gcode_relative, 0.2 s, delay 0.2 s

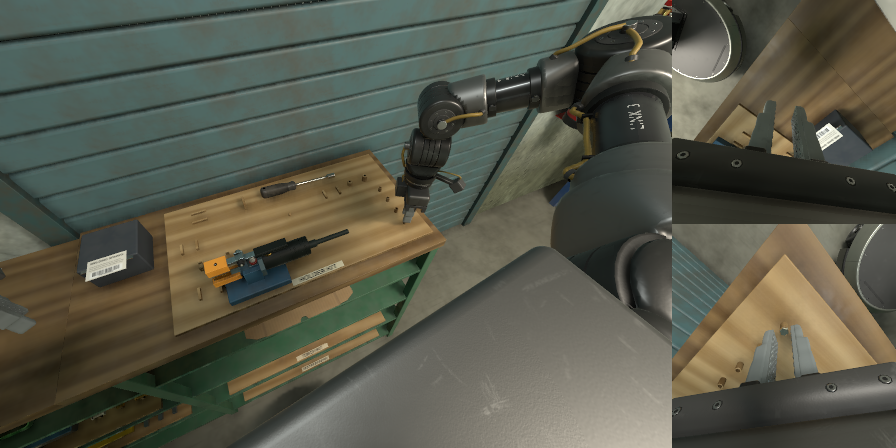R 423 -430 47, 0 0 -100, -80 60 0, 17. L 470 297 194, 0 0 -100, 91 40 0, 20. Base. Head -30 52. Camera 116 -38 596, 53 -31 -79, -50 -87 0

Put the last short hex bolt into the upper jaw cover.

T1 G91 G1 X0.1 Y-0.3 Z-0.4
